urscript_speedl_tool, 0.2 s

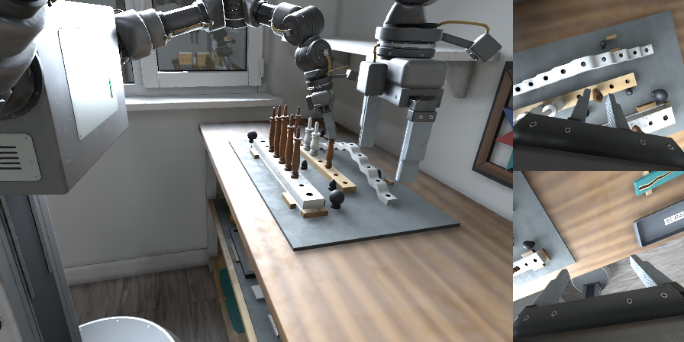R 172 152 410, 0 100 0, 8 0 -100, 110. L 218 271 891, 33 94 -9, -25 0 -97, 30. Base. Camera 1187, 1 41 91, 100 -3 0

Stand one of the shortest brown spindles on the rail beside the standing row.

speedl(in_tool([0.000, 0.000, 0.000, 0.00, 0.00, 0.00]), a=5) # right
rq_move(0) # right
speedl(in_tool([0.000, -0.002, 0.000, 0.00, 0.00, 0.00]), a=5) # left
rq_move(255) # left
set_base([0.000, 0.000, 0.00])
